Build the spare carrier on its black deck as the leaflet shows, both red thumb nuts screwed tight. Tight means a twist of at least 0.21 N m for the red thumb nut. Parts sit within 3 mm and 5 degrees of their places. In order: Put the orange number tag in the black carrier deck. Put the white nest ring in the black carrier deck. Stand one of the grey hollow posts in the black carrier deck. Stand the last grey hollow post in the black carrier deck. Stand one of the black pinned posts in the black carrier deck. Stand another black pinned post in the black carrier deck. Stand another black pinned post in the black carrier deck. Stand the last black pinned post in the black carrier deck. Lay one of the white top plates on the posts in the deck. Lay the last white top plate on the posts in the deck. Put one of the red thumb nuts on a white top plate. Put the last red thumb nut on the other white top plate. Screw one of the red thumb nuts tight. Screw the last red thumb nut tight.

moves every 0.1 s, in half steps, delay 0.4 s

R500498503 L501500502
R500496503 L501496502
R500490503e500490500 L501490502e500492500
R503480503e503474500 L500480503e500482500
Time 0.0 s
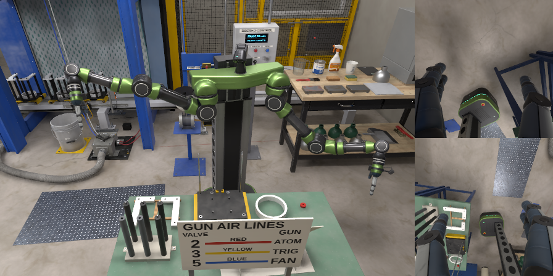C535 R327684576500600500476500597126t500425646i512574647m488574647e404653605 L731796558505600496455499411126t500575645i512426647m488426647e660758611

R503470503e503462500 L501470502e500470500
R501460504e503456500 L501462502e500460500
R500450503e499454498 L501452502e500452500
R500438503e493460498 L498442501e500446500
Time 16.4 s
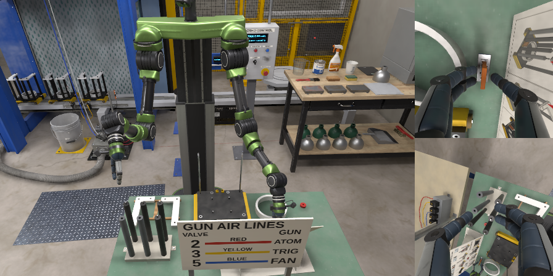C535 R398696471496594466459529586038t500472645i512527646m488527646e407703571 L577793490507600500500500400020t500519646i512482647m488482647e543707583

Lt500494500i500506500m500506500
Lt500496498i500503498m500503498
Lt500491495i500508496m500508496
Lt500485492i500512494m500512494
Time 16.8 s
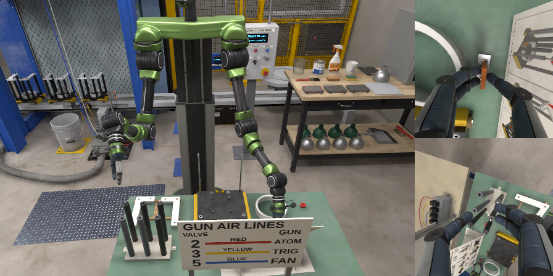C535 R398696471496594466459529586038t500472645i512527646m488527646e407703571 L577793490507600500500500400006t500512646i512488647m488489647e543707583

Lt500484492i500513494m500513494
hold
hold
L500476503
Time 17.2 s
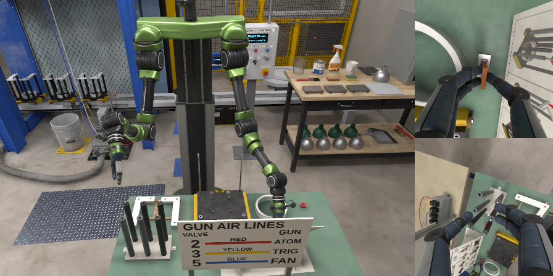C535 R398696471496594466459529586038t500472645i512527646m488527646e407703571 L577793490507600500500500400003t500510645i512490647m488490647e543707583

L501452507
L508422519
L513400534
L519382544
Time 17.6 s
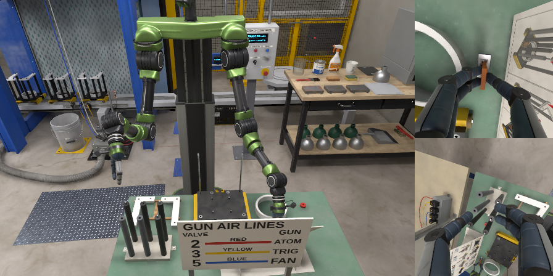C535 R398696471496594466459529586038t500472645i512527646m488527646e407703571 L577792490507600500500500400003t500510645i512490647m488490646e543707583

L521374553
L523370554
R500500503 L526368554
L526366554
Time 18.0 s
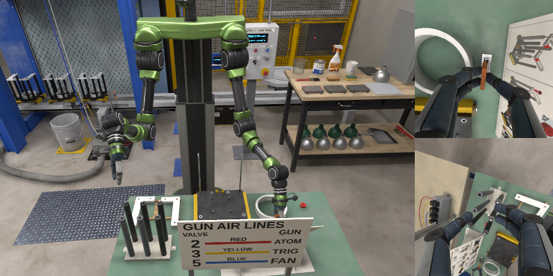C535 R398696471496594466459529586038t500472645i512527646m488527646e407703571 L579778493507600500500500400003t500510645i512490647m488490646e541710590

L526368554
R500498503 L524370553
L523378551
L518398543
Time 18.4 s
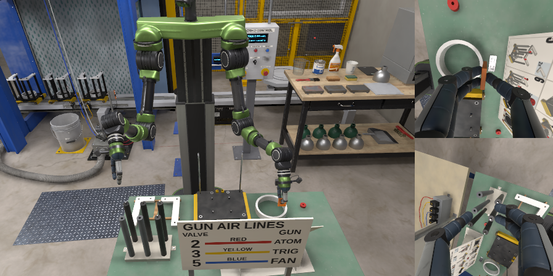C535 R398696471496594466459529586038t500472645i512527646m488527646e407703571 L583756502507600499501499400002t500510645i512490647m488490646e540713597

L515424532
L508454519
hold
hold
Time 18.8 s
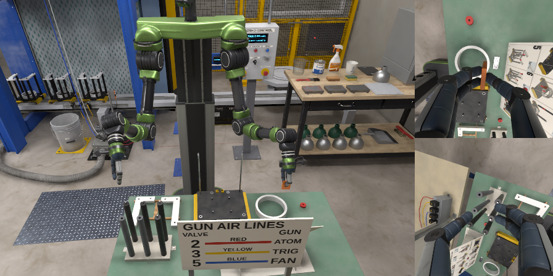C535 R398696471496594466459529586038t500472645i512527646m488527646e407703571 L587736510507600499501499400002t500510645i512490647m488490646e541713597

L500496503
hold
hold
B500497500
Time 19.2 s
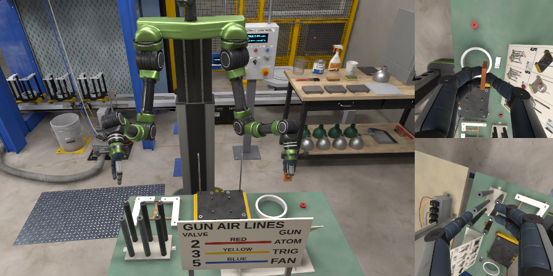C535 R398696471496594466459529586038t500472645i512527646m488527646e407703571 L588731512507600500500500400002t500510645i512490647m488490646e543712597

B500490500
L497498503 B500479500
B500468500
B500458500
B500449500
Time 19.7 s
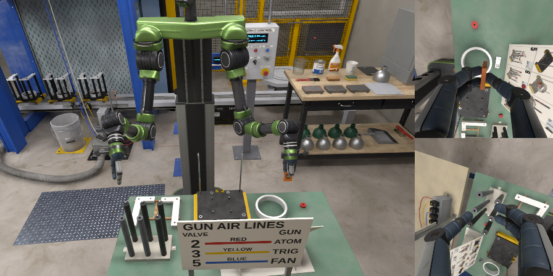C535 R397696471495594466459529586038t500472645i512527646m488527646e405703571 L587731512507600500501500400002t500510645i512490647m488490646e541712596

B500443500
B500438501
B501436501
B501436500
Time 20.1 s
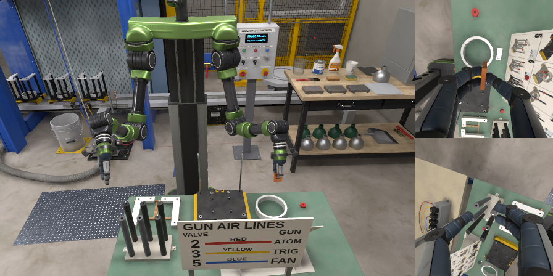C535 R379696471495594466459529587038t500472645i512527646m488527646e387703571 L569731512507600500500500400002t500510645i512490647m488490646e524712596

B501437501
B500439502
B500445500
B500452499
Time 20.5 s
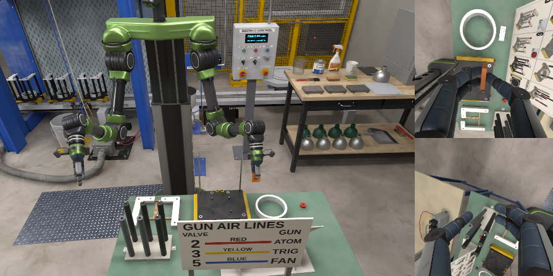C535 R353696469495594466459529587038t500472645i512527646m488527646e360703571 L543731510507600500500500400002t500510645i512490647m488490646e497712596

B500461499
B499472500
B500484500
hold
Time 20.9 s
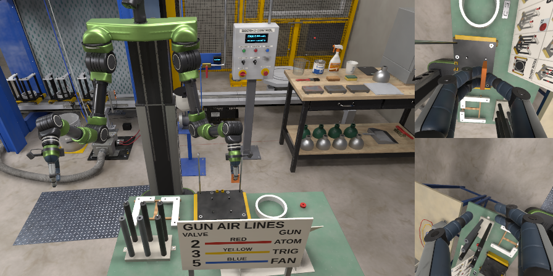C535 R327696470496594466459530586038t500472645i512527646m488527646e336704571 L517730512507600500501500400002t500510645i512490647m488490646e471713597

hold
hold
hold
hold
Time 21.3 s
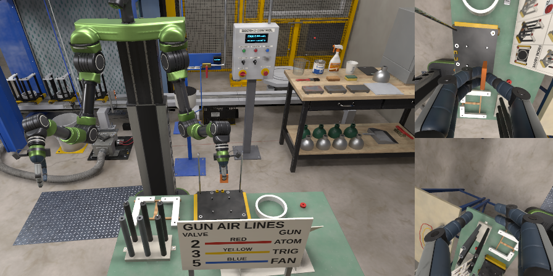C535 R320696469496594466459529586038t500472645i512527646m488527646e328703570 L510731510507600500501500400002t500510645i512490647m488490646e464713596

hold
hold
hold
hold
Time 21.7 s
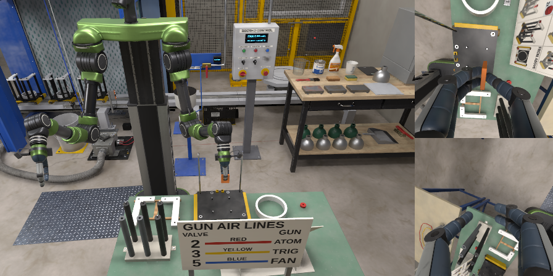C535 R321696469496594466459529586038t500472645i512527646m488527646e328703571 L510731511507600500501500400002t500510645i512490647m488490646e463713596

hold
hold
hold
hold
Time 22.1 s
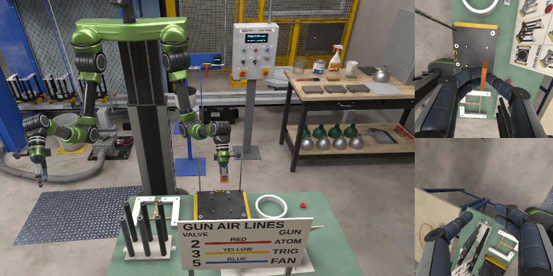C535 R320696469496594466459529586038t500472645i512527646m488527646e328703571 L510731511507600500501500400002t500510645i512490647m488490646e463713596

L494520518
R500500503 L493542535
L490570559
L486588573500498500500
